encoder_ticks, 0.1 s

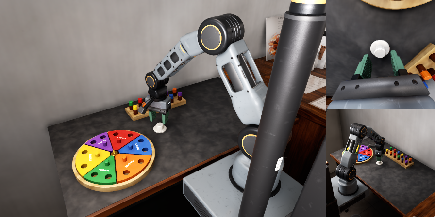R joints -15 27 108 0 45 -109, 484 114 56, 0 0 -100, 83 56 0, 49. Torso joints 480. Base. Camera -251 493 621, 74 -41 -53, -50 -87 -3
1878,2357,3273,2050,2564,804,49,480,0,0,2048

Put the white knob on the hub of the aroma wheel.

1878,2360,3275,2048,2559,805,49,480,0,0,2048
